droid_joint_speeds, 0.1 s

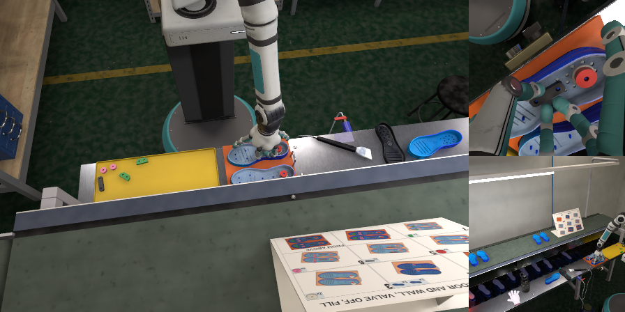R joints -23 47 114 0 18 22, 477 177 37, 0 0 -100, 100 2 0, 19, tips 0 -18 145, 97 -32 140, 10 13 145, -10 14 146, -98 -32 141. Torso joints 764. Base. Camera 962 6 1035, -43 6 -90, 14 99 0

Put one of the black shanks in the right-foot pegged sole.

[0.06, -0.32, 0.17, -0.02, 0.16, -0.09, 0.83, 0.000, -0.013, 0.003, 0.032, -0.010, -0.021, 0.008, 0.012, -0.001, -0.006, 0.011, 0.000, -0.030, -0.010, -0.013, 0.000, 0.000, 0.000, 0.00]
